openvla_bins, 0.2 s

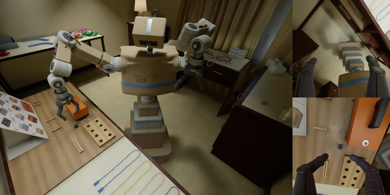R -447 101 854, -2 77 64, 60 -51 62, 56, tips 0 -42 146, 0 31 147. L 227 -47 760, -2 77 64, -100 4 -8, 126, tips 0 75 146, 0 -74 147. Base. Camera 1556, 2 -77 -64

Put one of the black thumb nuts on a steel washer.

128 152 145 128 126 127 88 128 135 128 128 126 128 128 128 128 128 128 128 255 128 128 128 128 128 128 128 128 128
